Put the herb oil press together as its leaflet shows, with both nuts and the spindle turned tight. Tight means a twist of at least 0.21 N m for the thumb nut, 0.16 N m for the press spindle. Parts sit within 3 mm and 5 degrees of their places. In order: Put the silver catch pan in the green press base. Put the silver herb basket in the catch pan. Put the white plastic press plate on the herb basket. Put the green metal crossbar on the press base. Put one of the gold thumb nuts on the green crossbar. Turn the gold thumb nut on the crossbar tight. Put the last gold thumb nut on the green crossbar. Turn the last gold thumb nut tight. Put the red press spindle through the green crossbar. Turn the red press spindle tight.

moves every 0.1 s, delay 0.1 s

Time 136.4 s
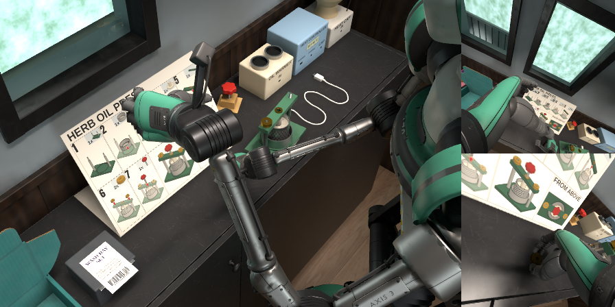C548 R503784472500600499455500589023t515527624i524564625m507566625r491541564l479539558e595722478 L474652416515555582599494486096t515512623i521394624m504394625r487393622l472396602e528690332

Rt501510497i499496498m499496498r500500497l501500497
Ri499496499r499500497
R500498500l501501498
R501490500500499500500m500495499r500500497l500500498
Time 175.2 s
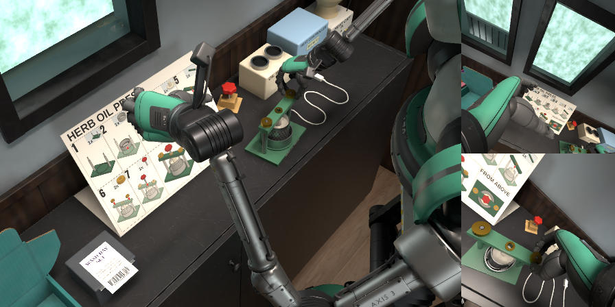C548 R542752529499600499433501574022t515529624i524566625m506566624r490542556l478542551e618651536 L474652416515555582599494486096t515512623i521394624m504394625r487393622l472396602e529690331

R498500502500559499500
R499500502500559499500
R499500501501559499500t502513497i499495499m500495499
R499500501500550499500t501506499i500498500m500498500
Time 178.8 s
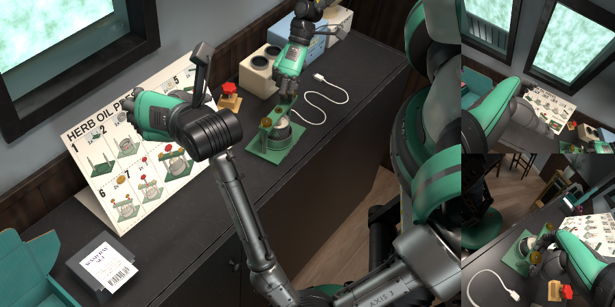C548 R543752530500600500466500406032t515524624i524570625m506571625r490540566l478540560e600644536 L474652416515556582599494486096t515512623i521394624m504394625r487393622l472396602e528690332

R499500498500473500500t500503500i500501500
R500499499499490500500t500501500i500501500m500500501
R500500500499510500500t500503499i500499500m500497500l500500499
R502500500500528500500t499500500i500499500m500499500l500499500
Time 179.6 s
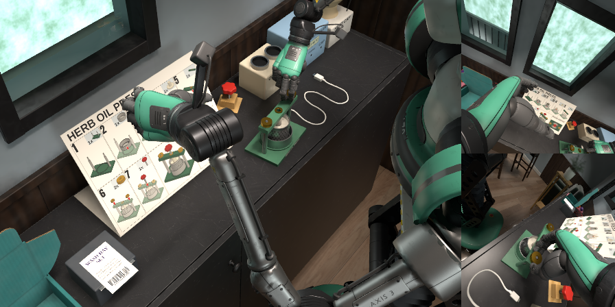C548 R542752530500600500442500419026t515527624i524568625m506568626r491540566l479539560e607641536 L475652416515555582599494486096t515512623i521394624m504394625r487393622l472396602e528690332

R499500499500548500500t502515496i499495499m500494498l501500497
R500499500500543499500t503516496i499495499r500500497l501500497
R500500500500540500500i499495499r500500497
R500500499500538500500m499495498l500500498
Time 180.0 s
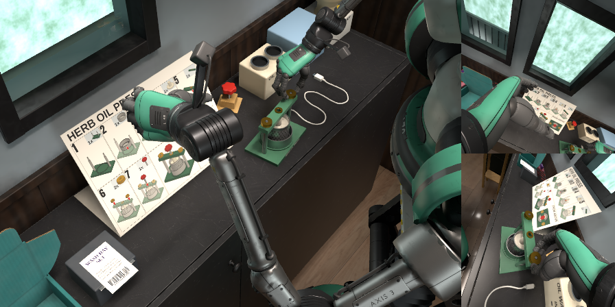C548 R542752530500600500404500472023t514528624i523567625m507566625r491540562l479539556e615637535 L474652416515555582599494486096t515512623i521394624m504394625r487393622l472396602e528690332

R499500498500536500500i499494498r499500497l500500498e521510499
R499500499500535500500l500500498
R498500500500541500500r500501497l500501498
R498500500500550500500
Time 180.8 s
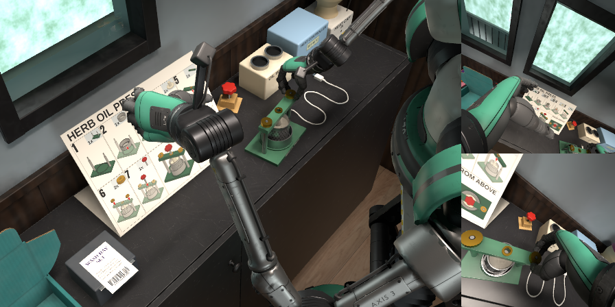C548 R542752530499600499448500585023t514528624i524566625m506566625r490541557l479541552e616654536 L475652416515555582599494486096t515512623i521394624m504394625r487393622l472396602e529690331

R498500501500559499500r500501499l500501499
R498500502500559499500i499495499
R498500502500551499500t502507498i499497499m500498499
R499500502500538499500t500499500i499500500m500501500r500499501l500499501
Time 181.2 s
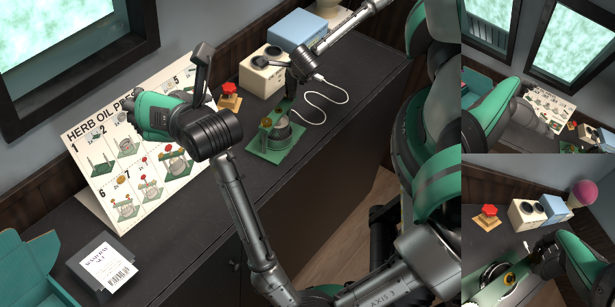C548 R542752530500600499527501596023t514528624i524566625m506566625r490542556l478542551e606670534 L474652416515555582599494486096t515512623i521394624m504394625r487393622l472396602e529690331

R499500502500517500500i500501500
R499500501500495500500t501499500i500502500m500501500
R500500501501472500500t501498500i501503500m500502500
R500500501501454500500t500497500i500504500m500503500
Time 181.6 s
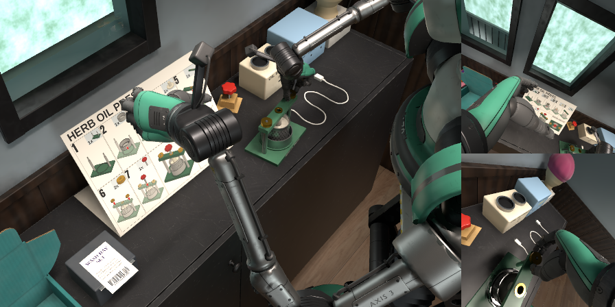C548 R541752530500600500540500592027t513526624i524568625m506568625r490541557l478541552e605670534 L474652416515555582599494486096t515512623i521394624m504394625r487393622l472396602e529690331

R501500500500444500500t501492500i500506500m500506500r500500503l501500502
R501500500500441501500l501498503
R501499500500441501500t501496500l501499505
R501499500500440501500r500501504
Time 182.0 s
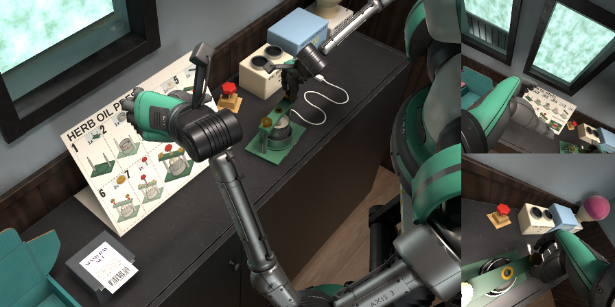C548 R542753530500600500465500594041t514519624i524574625m506574625r490541560l478540554e616654536 L474652416515555582599494486096t515512623i521394624m504394625r487393622l472396602e529690331

R500499500500440500500r500500504l500500503e518464496
R501500499500440500500m501501500r500501503
R501499500500447501500r500500502l500500502
R502498501500456501500r500500502
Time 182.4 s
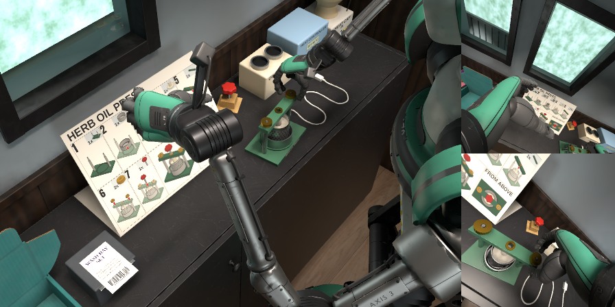C548 R542753529501600500407501538042t515518624i524575625m506575625r490541564l478539558e621642534 L474653416515555582599494486096t515512623i521394624m504394625r487393622l472396602e528691332

R501499501500463501500
R500499501500465500500r500499501
R499499501500464500500
R499499500500461500500
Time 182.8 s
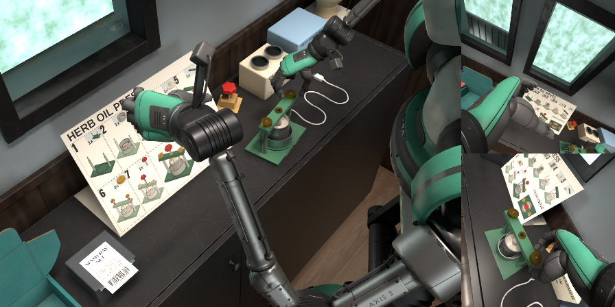C548 R543753530500600501401500485042t515518624i524575625m507575625r490541566l478539559e615637535 L474652416515555582599494486096t515512623i521394624m504394625r487393622l472396602e528691332

R499500500499459500500t500503500i500498500m500497500e482505503
R500500499499456500500t501504500i500499500m499498500
R502500500500454500500t500501500m500499500
R503501500500457500500t500504500i500496500m500495500e493524503
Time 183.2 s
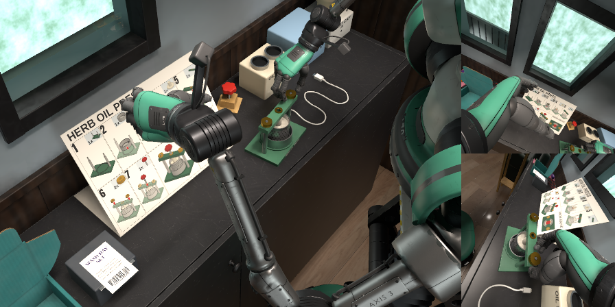C548 R542752529500600500427500431037t515521624i524573625m506573625r490540566l478539559e609642536 L474652416515555582599494486096t515512623i521394624m504394625r487393622l472396602e528690331

R503500502500463500500
R501499502500468499500t500504500i500496500m500495500e473505500
R499498501500470500500t500504500i500496500m499500500
R498499498500471500500t500504500i500501500m500499499
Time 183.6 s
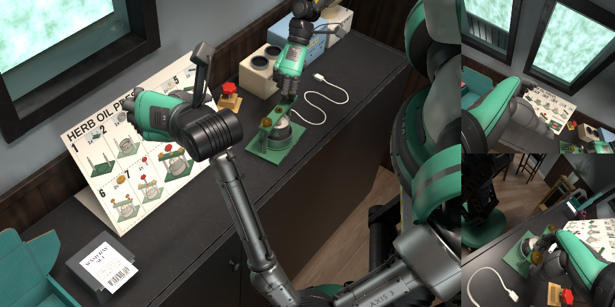C548 R543753530500600500471500404031t515525624i524570625m506571626r490540566l478539559e600646536 L474652416515556582599494486096t515512623i521394624m504394625r487393622l472396602e528690332

R499500498500478500500t500501500i500501500m500499499
R500500499500497500500t500504499i499498500m500496499
R501499500500516500500t501509498i499494499m500494499r500500497l501500498
R502499501500530500500t501514496i499492498m500492498
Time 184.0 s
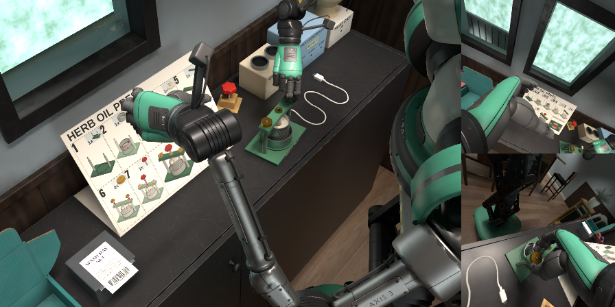C548 R542753530500600500489500401026t515528624i523568625m506568625r490540566l478539559e597645536 L474653416515555582599493486096t515512623i521394624m504394625r487393622l472396602e528690332

R501500500500536500500t501510497i500495499m500493498r500500497l501500497e533499502
R499500498499539500500t502510497i499493498m500491497r500500497e526491500 Le500499500
R498499498499543501500t502511497r500500497l500500498
R498500499500547501500t502513497r500500497l500500498
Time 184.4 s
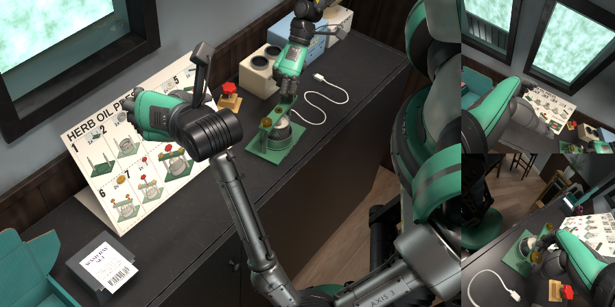C548 R543753530500600500442500418023t515529624i524566625m506567625r490540562l479540556e608642536 L474652416515555582599494486096t515512623i521394624m504394625r487393622l472396602e529690331

R499499500500547500500t502514496i499495499r500500497l500501498
R499499500500545500500l500501498
R499499501500543500500r500501498l500501498
R499500500500540499500
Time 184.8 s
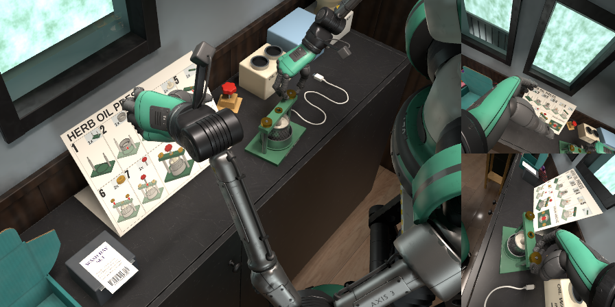C548 R542753529500600500404499471023t516528624i523566625m506566625r490540558l479540553e615638535 L474652416515555582599494486096t515512623i521394624m504394625r487393622l472396602e529690331

R499500500500538499500e520510499
R499500500500538500500r499501499l500501499
R498500501500545501500
R498500501501552500500
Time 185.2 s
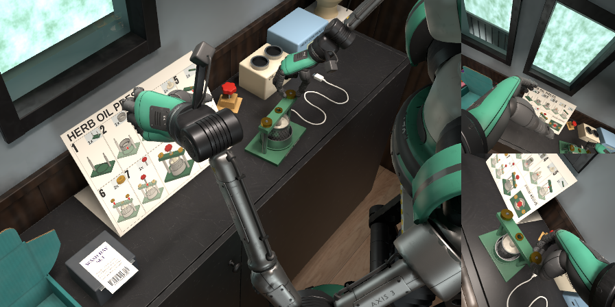C548 R542753529500600499403500526023t516529624i523566625m506566625r490541557l478541552e621642535 L474652416515555582599494486096t515512623i521394624m504394625r487393622l472396602e529690331

R498500501501557500500r500501499l500500499
R498500501500559499500
R498500502500559499500
R499500502500559499500
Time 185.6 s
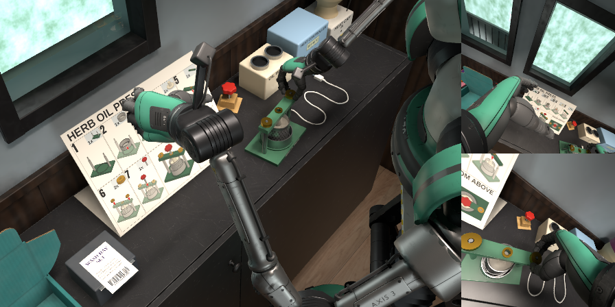C548 R542753529499600499452501588023t515528624i523566625m506566624r490542556l478542551e615655536 L474652416515555582599494486096t515512623i521394624m504394625r487393622l472396602e529690331

R499500502500559499500
R499500501500558499500t501513497i500496499m500495498r500501500
R500500501500548499500t501505499i500498500m500498500
R500500501500535499500t501500500i500501500m500499500r500499500
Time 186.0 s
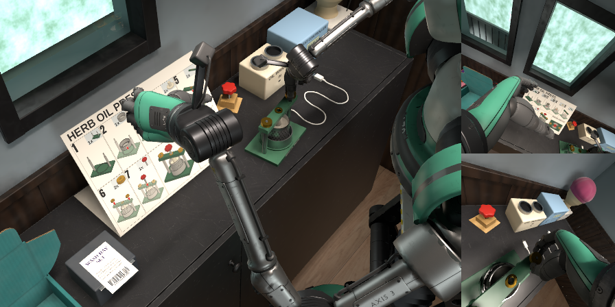C548 R542753530499600500530501595023t514528624i524566625m507567625r490543556l478542551e605670534 L474652416515555582599494486096t515512623i521394624m504394625r487393622l472396602e529690331

R500500501500520499500t501499500m500501500r500499500
Rt502498500i499502500
Rt501498500i500502500m500502500
R501500500500500500500t501496500i500505500m500504500
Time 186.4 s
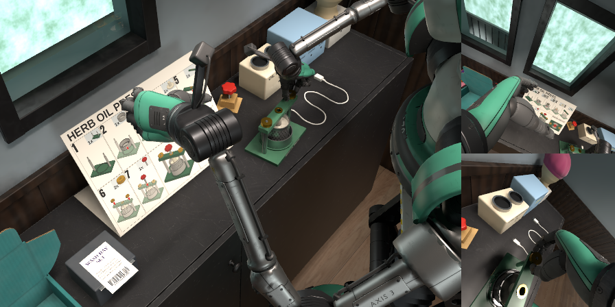C548 R542753530500600500552500585028t515525624i523567625m507568625r490542556l478542551e602673533 L474652416515555582599494486096t515512623i521394624m504394625r487393622l472396602e529690331

Rt500494500i500506500m500506500r500499502l500499501
Ri500505500r500499506l501498505
Rm500503500r500499505l501499504
R500499500500497500500l500499503
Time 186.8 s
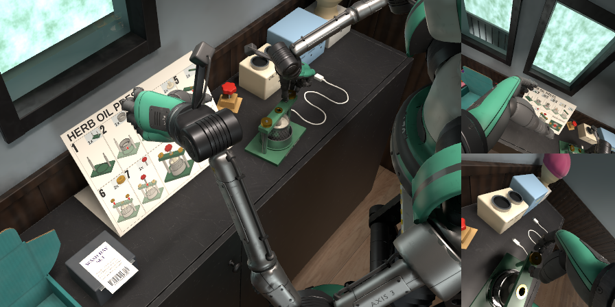C548 R542753530500600500553500585039t515520624i523574625m507574625r490541560l478540554e602673533 L474652416515555582599494486096t515512623i521394624m504394625r487393622l472396602e529690331

R500499500500488500500i500501500r500500502l501498503
R500500500500476500500r500500502
R500500500500460501500r500500502l501499502
R500500500500448501500r500500502l500500501
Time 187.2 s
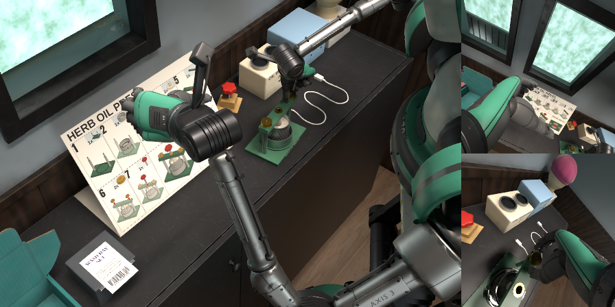C548 R542753530500600500531500595041t515519624i523575625m507575625r490541563l479538557e607668534 L474653416515555582599493486096t515512623i521394624m504394625r487393622l472396602e529690331

R501499500501442500500r500500502l500501501
R501499500501441500500r500500502
R501499499500441501500l500501501
R501500499500441501500
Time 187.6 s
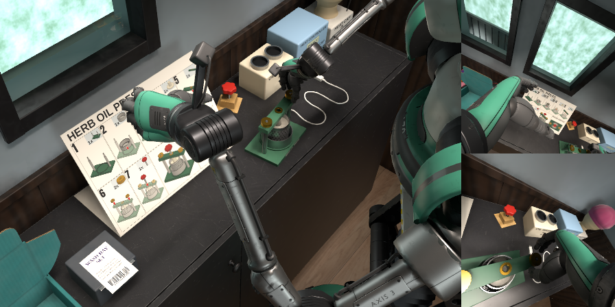C548 R542753530501600500453500588041t515519624i523575625m507575625r490541565l479539559e617652536 L474652416515555582599494486096t515512623i521394624m504394625r487393622l472396602e529690331

R501499499500441501500l500500501
R501499500500443500500
R501499501499450500500
R500499501499456500500
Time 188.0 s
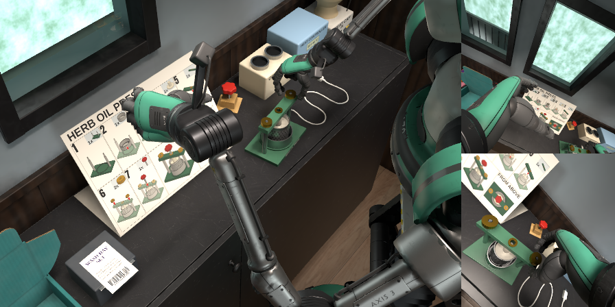C548 R542753529500600501404500527041t515519624i523575625m507575625r490541566l478539560e620641535 L474652416515555582599494486096t515512623i521394624m504394625r487393622l472396602e529690331

R500499501500458501500
R499499501500454501500e480493501
R499499500500450501500t500502500i500498500m500498500
R500501499500449499500i500499500m500499500
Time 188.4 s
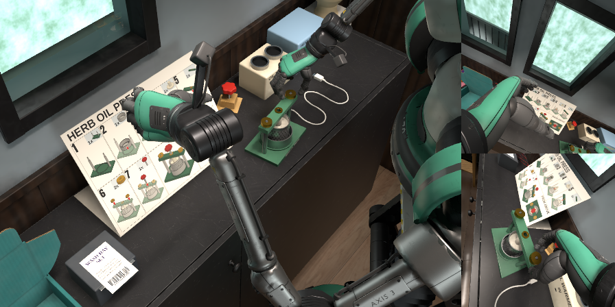C548 R542753530499600501407500464041t515519624i523575625m507575625r490541566l478539560e613639535 L474652416515555582599494486096t515512623i521394624m504394625r487393622l472396602e528691332

R500499500499449500500t500500501i500501500
R502500500499456500500t500504500i500496500m500496500
R504499501499466500500i500491500
R503499502500472499500t500505500i500494500m500495500e524567492
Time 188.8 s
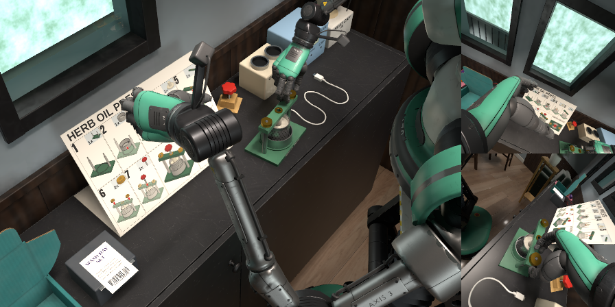C548 R542753529499600499449499414035t515522624i523572625m507572625r490541566l478539560e613653536 L474652416515555582599494486096t515512623i521394624m504394625r487393622l472396602e528690332

R502500502501474499500t500504500i500496500m500495500
R499500499501474500500t500504500i500498500m499500500
R499501499500474500500t500501500i500501500m500499500
R499500499500482499500t500505499i500498500m500497499r500500499l500500499
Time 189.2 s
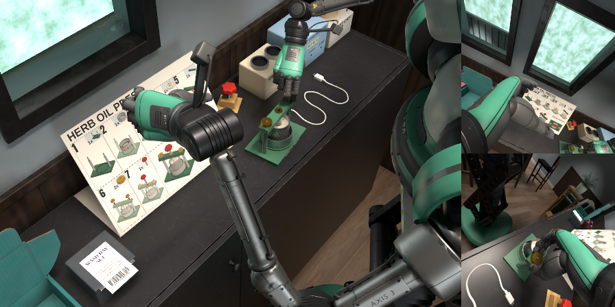C548 R543753530499600500484500401026t515527624i523566625m506569625r490541566l478539560e615673533 L474652416515555582599494486096t515512623i521394624m504394625r487393622l472396602e529690331

R499499499500500499500t501512497i499494499m500493498r500500497l501500497
R500499500500519500500t501515495i499492498m500492497
R499498499500533501500t501514496r500500497l501501497e510448511
R498498498500541501500t502514496m499492497r500500497l501501497
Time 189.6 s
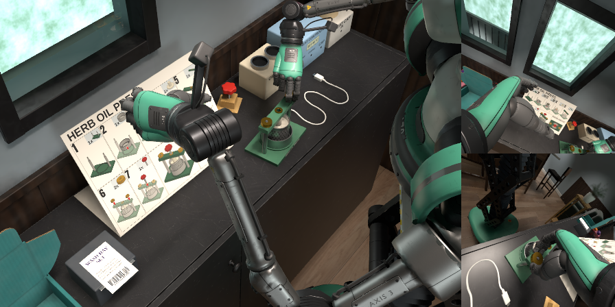C548 R543753530500600499477499403023t514528624i523564625m507567625r490540563l479539557e616666534 L474653416515556582599493486096t515512623i521394624m504394625r487393622l472396602e528690331

R496498499500547500500m499492498r500500497e487423507 Le500500499
R496498500500554500500r500500497l500500498e490442500
R497498501500559500500t505516496m500494498r500500497l500500498e504460496
R499498501500560500500
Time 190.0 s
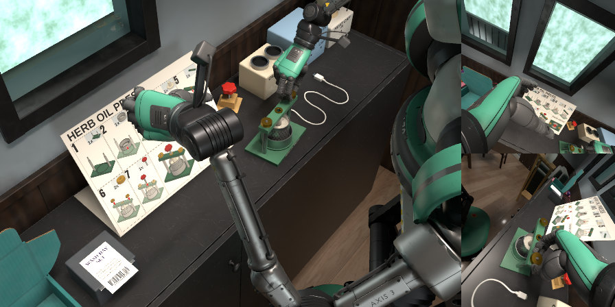C548 R542753529500600500420500440023t511527624i524564625m506565625r490540560l479540554e613640536 L474652416515556582599493486096t515512623i521394624m504394625r487393622l472396602e528690331

R501499500500559500500t508517496m500497499r499501498l500501498
R500499500500559500500
R499500497499559500500t509514496i498491498
R498500497500559500500t510512497i498492498r500501499l500501499
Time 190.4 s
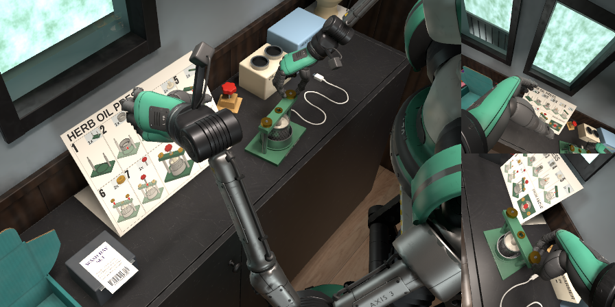C548 R542753530500600500402500519021t510530623i524567625m506564624r490541557l479541552e620641535 L474652416515555582599494486096t515512623i521394624m504394625r487393622l472396602e528690331

R497499495500559500500t511510498m500499500
R496499495500559501500t511507498i499493498r500501499
R495499495500559501500t509506499r500501499
R494499495500559501500t509505499i499494499m500501500
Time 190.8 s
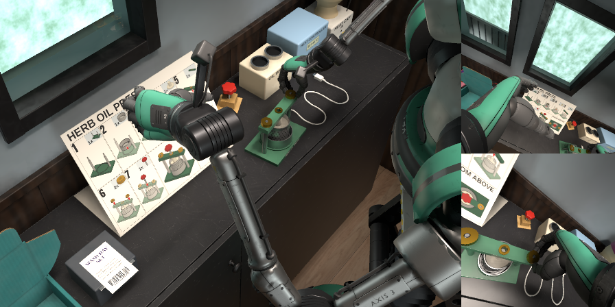C548 R544753531500600500448500586018t511531623i524565625m506562624r490542556l478542551e617653536 L475652416515556582599494486096t515512623i521394624m504394625r487393622l472396602e528690331

R492498495499559501500t509503500
R492498498500559500500i499496499m500501500
R492499498500550500500t505502500i500498499
R493499499500538500500t500502500i500501500m500499500
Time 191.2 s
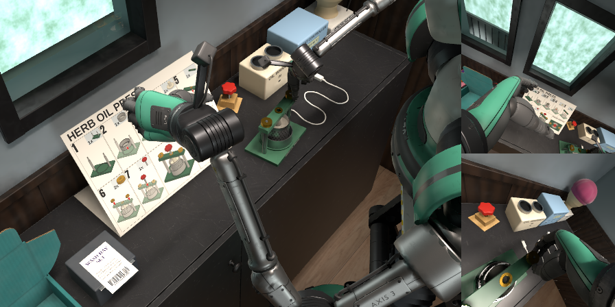C548 R543753530500600500527500596021t510528624i523565625m506563624r490543556l478542551e606670534 L475652416515555582599494486096t515512623i521394624m504394625r487393622l472396602e528690331

R495499501500517501500t500501499i500501500m500501500
R496499501500494501500t500501499i500502500m500501500
R497500500500472501500t501500500i500502500m500502500
R497500500501454501500t501499500i500504500m500503500
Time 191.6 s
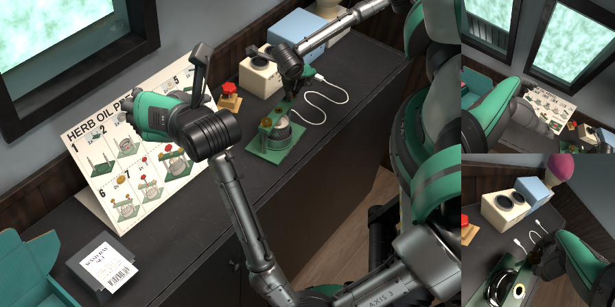C548 R542753530501600499540500592025t509526624i524567625m506565624r490543556l478542551e606671534 L474652416515555582599494486096t515512623i521394624m504394625r487393622l472396602e528690331

R498499500501444501500t503493500i500508500m500510500r500498503l500499501
R500499500500441501500t504495500i500503500m500506500r500498506l500498505
R500499499500441501500t504496500l500499504
R499500499500441501500t503500501i500499500m500501501r500500507l501499507
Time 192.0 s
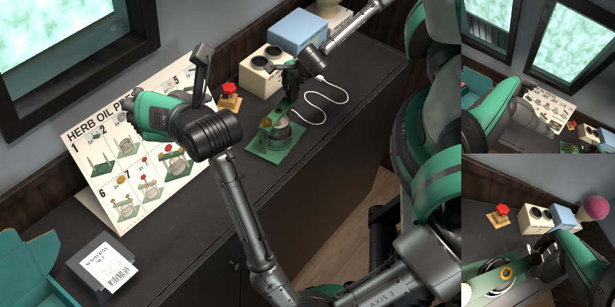C548 R542753530500600500465500594037t513521624i524573625m506573625r490540560l478540554e616654536 L474652416515555582599494486096t515512623i521394624m504394625r487393622l472396602e528690331

R499500499500441500500t501505501i500495500m500497501r500500505
R500499499500441500500m500496500
R500499499499449501500t500506500i500495500m500495500
R501499499499462501500t500505500i500496500m500495500
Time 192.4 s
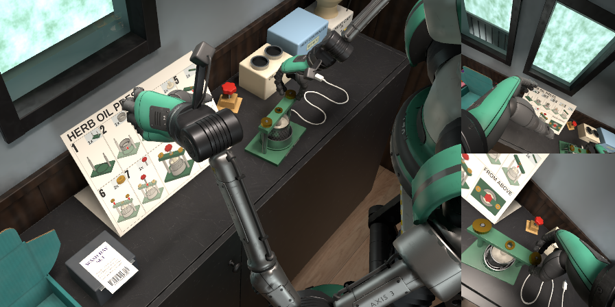C548 R542753530501600501408500539030t515525625i524568625m506570625r490540566l479539559e620641535 L474652416515555582599494486096t515512623i521394624m504394625r487393622l472396602e528690331

R500499500499483501500t500502499i500499500m500499500
R499499501500505501500t500507498i499497499m500498499r500500499l500500499
R498500500500528500500t501512497i499494498m500496498r500500497l500500497
R498499500500546500500t501513496i499494498m500495498l501500497
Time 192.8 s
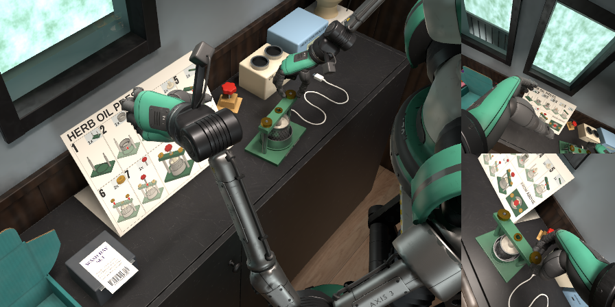C548 R542753530500600500403500525025t515527624i524567625m506567625r490541565l479539559e620641535 L474652416515555582599494486096t515512623i521394624m504394625r487393622l472396602e528690331

R498499500499556500500t502514496r500500497
R498499500500559500500t505515496i499494499r500500497l501501498
R498500501500560500500t507514497l500500498
R498500500500560500500r500500497l500500498
